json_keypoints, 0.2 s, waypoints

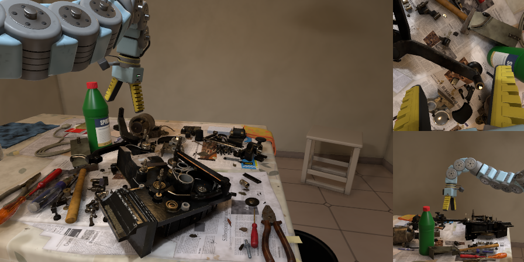R 664 -158 210, 5 22 -97, 44 87 22, 91. Base. Camera -91 -376 380, 95 -2 -32, -2 -100 0
{"arm": {"points": [658.1, -184.8, 326.4, 640.2, -206.5, 197.1, 688.8, -109.4, 222.1]}, "base": [0.0, 0.0, 0.000]}

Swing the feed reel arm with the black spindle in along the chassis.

{"arm": {"points": [659.6, -177.4, 292.4, 641.7, -199.0, 163.1, 690.3, -101.9, 188.1]}, "base": [-0.1, 0.0, 0.000]}
